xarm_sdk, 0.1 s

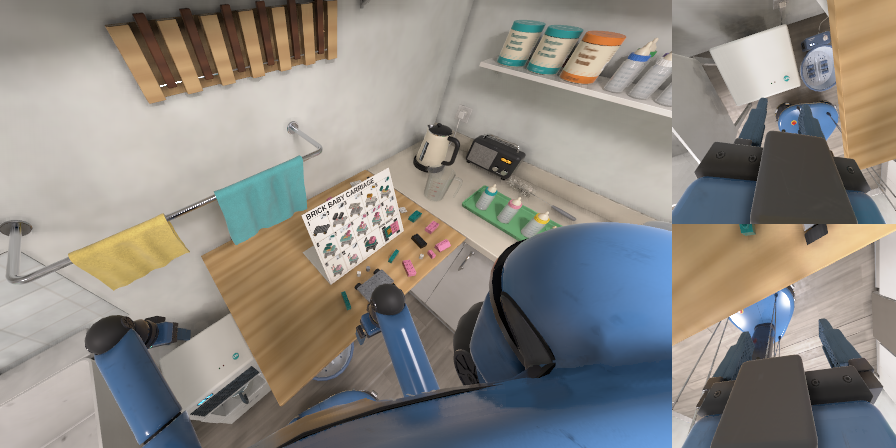R 265 -235 91, 0 0 -100, 0 -100 0, 94. L 485 305 99, 22 -13 -97, -21 -97 8, 46. Base. Head -24 49. Camera 101 -32 846, 60 -27 -75, -41 -91 0
right.set_servo_cartesian([265.0, -234.9, 90.8, -180.0, -0.1, -0.2])
right.set_gripper_position(850)
left.set_servo_cartesian([485.1, 305.1, 99.4, 175.3, -13.7, -11.1])
left.set_gripper_position(416)
base.move(0.0, 0.0, 0.0)
head.move(-24.1, 48.9)

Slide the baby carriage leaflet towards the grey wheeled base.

right.set_servo_cartesian([265.2, -234.6, 90.8, -180.0, -0.1, -0.1])
left.set_servo_cartesian([502.9, 243.5, 116.6, 171.1, -23.7, -17.6])
base.move(0.0, 0.1, 0.0)
head.move(-24.0, 48.9)
